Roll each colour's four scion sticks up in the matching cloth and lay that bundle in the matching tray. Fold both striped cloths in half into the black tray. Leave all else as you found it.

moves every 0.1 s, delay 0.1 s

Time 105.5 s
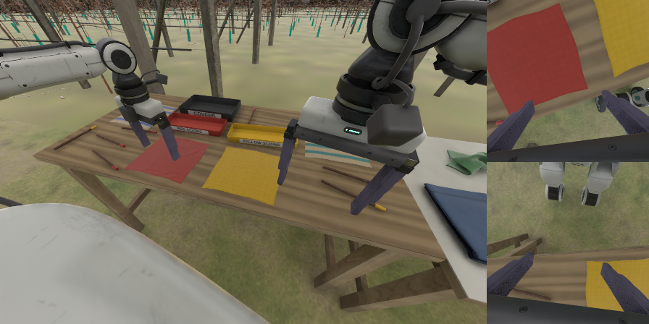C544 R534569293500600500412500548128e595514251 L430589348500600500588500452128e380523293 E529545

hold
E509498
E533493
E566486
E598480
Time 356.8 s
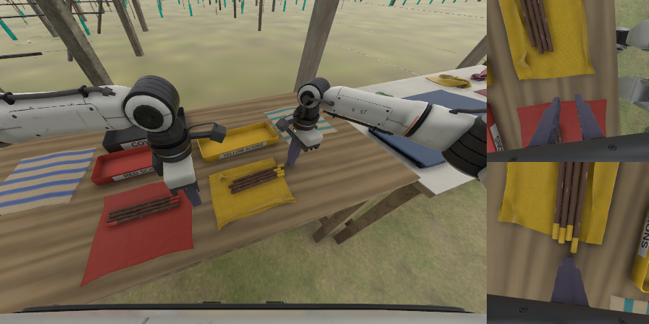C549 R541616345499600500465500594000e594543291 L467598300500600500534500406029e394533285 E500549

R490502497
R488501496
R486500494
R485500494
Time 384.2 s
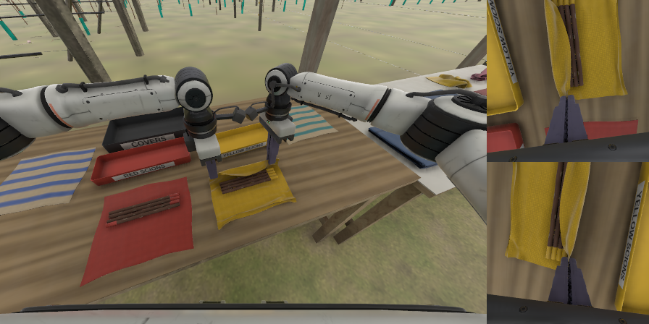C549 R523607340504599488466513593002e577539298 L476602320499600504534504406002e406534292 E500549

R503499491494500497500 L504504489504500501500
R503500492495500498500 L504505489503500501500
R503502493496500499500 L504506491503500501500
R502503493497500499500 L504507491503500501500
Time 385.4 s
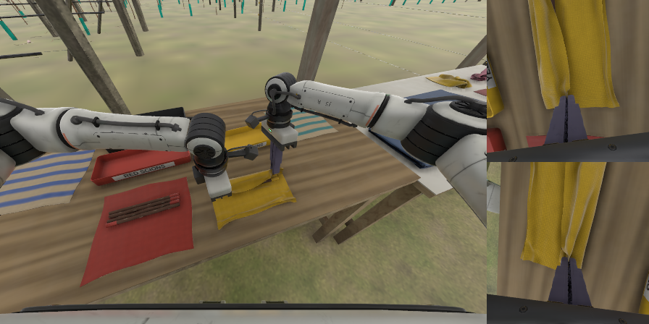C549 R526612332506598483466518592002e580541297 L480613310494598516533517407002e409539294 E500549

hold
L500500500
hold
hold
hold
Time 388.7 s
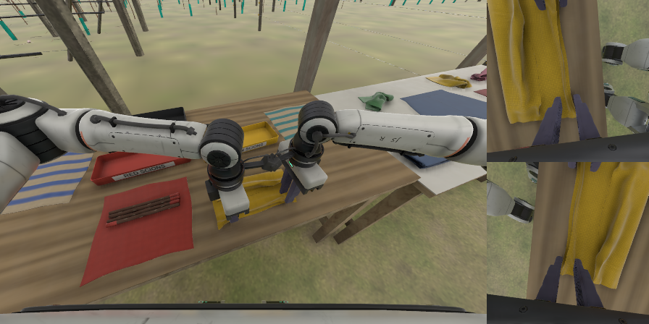C549 R531611308500600501466499594022e604541286 L492611294500600500534500406023e416539296 E500549

hold
hold
R500509501 L500508501
R499517502 L500516501
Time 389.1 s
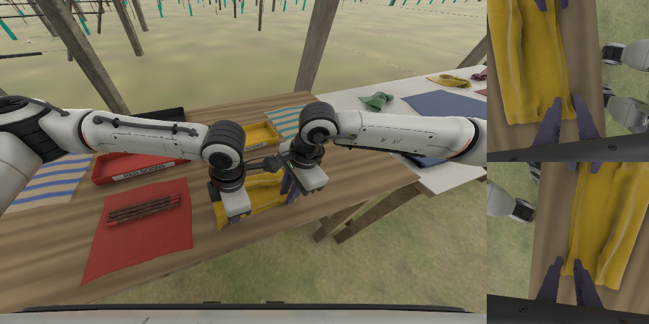C549 R532614308500600500466500594022e604542286 L492613294500600500534500406023e417540296 E500549

R499515502 L500515501
R500508501 L501508501
R500504500 L500504499
R500502500 L500503499
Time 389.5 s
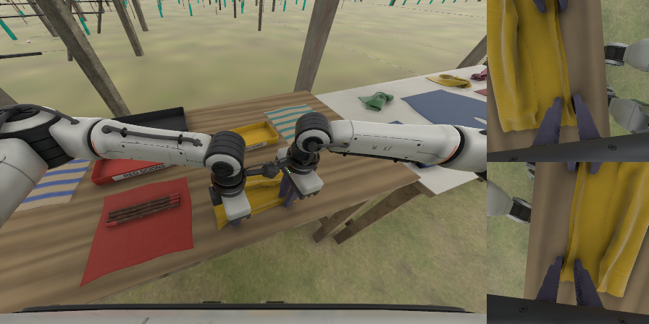C549 R531617308500600500466500594022e603544286 L492617294500600500534500406023e417543296 E500549

R500501500
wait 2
R500501500500500500497 L500500501500500500497
hold
R500501501499500500495 L500501501500500500494
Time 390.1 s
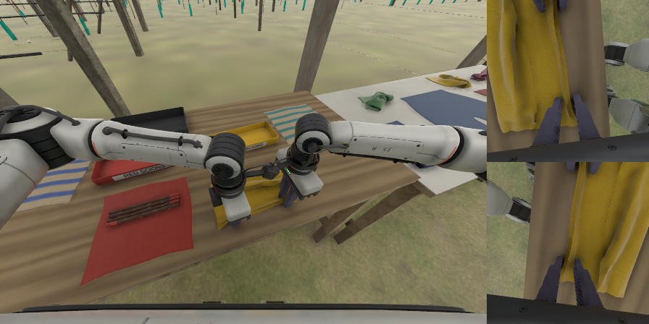C549 R531617309500600501466499594021e603544286 L492617294500600500534500406023e417543296 E500549

hold
hold
hold
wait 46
R500501501500500500496 L499500501499500500496
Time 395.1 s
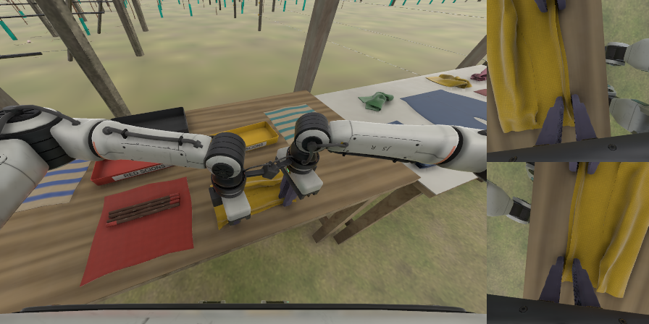C549 R531617309500600500466500594017e603544286 L492617294500600501534501406017e417543296 E500549

hold
R499501502500500500491 L500501502500500500492
R499501502500500500491 L500501502
L499500502
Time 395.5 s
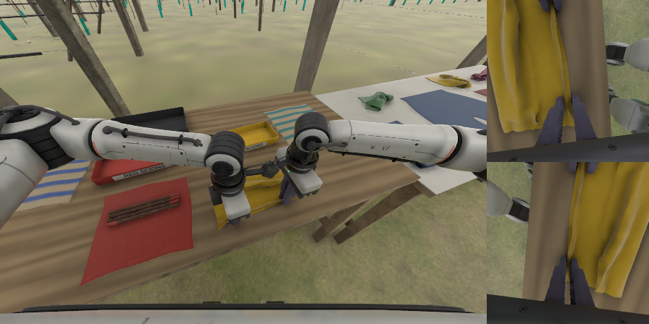C549 R531617309500600500466500594008e603544286 L491617295500600500534500406008e417543296 E500549

R500501502 L499500502500500500497
R499501503500500500497 L499501503
R499501503 L499501503500500500504
R499501503 L499500503500500500495
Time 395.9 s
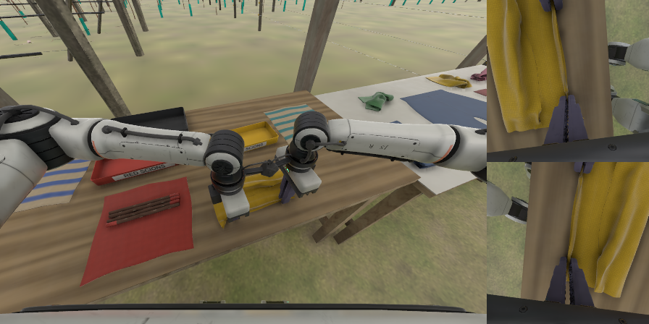C549 R531617310500600500466500594007e602544287 L491617296500600500534500406003e416543296 E500549

R499501504 L499500503
L499501502
hold
hold
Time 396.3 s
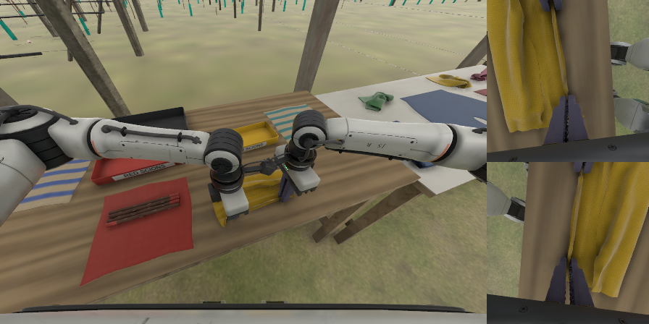C549 R530617311500600500466500594007e602544287 L491617297500600500534500406002e416543296 E500549

hold
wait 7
R500494501 L500491501
R499486502 L499482502
R499482504 L498479504
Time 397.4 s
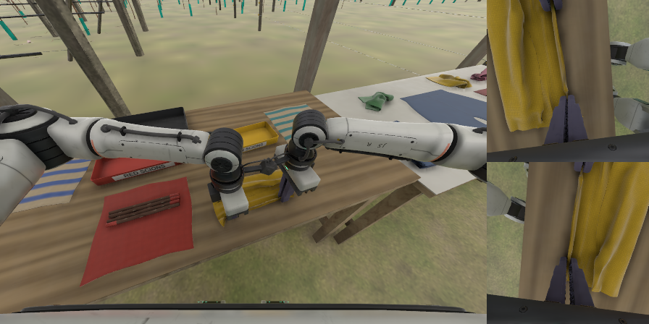C549 R530615311500600500466500594007e602543287 L491614297500600500534500406002e415541296 E500549

R498483505 L498480506
R497484507 L497482509
R497484510 L496483511
R496484511 L496483513
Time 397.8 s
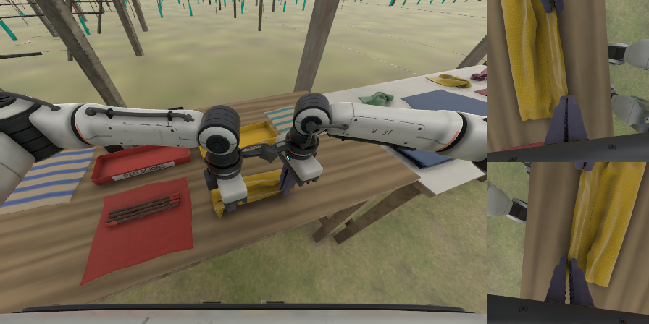C549 R529608314499600500466500594007e600539288 L489606300500600500534500406002e414537296 E500549

R496485512 L495484513
R495486514 L495486514
R494487515 L494488516
R494488516 L494489517
